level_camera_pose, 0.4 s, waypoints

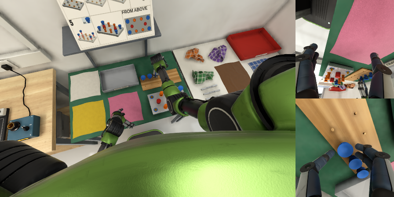R 73 874 571, -1 100 -9, -20 -9 -98, 52, tips 0 -35 145, 12 34 147, -12 34 147. L -148 848 182, 28 94 20, -58 0 82, 126, tips 0 75 145, 12 -74 147, -12 -74 147. Base. Head -15 69. Camera 1730, 0 93 36, 100 0 0
R518718393499600491480491402052t500500500i500500500m500500500 L463712295528594520442500582126t500500500i500500500m500500500 B500500500 E500500

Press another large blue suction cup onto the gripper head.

R518723393499600491480491402052
